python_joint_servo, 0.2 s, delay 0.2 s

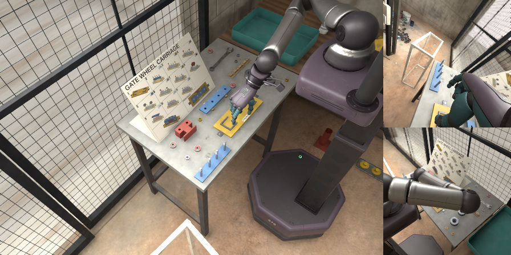R joints 40 104 61 130 -135 39 29, 282 249 942, -4 7 -100, 22 97 6, 47, tips 15 4 124, 16 90 125, 6 43 75, -10 40 67, -22 39 59. Torso joints 881. Base. Camera -74 897 1883, 41 -42 -81, -76 -65 -6
arm.servo_j([0.704, 1.811, 1.065, 2.273, -2.363, 0.689, 0.501])
arm.gripper.move(0.047)
arm.move_thumb(0.015, 0.004, 0.124)
arm.move_index(0.016, 0.090, 0.125)
arm.move_middle(0.006, 0.043, 0.075)
arm.move_ring(-0.010, 0.040, 0.067)
arm.move_little(-0.022, 0.039, 0.059)
torso.move(0.881)
base.move(0.000, 0.000, 0.000)

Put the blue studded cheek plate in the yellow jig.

arm.servo_j([0.268, 1.872, 1.166, 1.983, -2.312, 0.713, 0.496])
arm.move_little(-0.021, 0.039, 0.059)
